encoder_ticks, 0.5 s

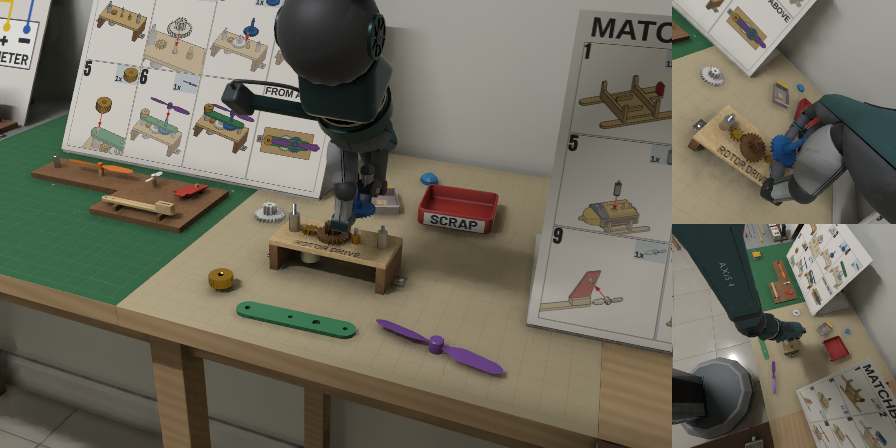R joints 4 83 96 -36 -1, 557 -22 63, 0 -1 -100, 100 -7 0, 20, tips 17 22 107, 17 70 107, 6 45 63. Torso joints 936. Base. Camera -12 -189 364, 84 28 -46, 33 -94 2
2097,2989,3144,1639,2041,20,17,22,107,17,70,107,6,45,63,936,0,0,2048

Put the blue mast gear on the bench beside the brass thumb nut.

2008,2976,3206,1589,2041,5,17,27,105,18,63,105,6,45,63,936,0,0,2048
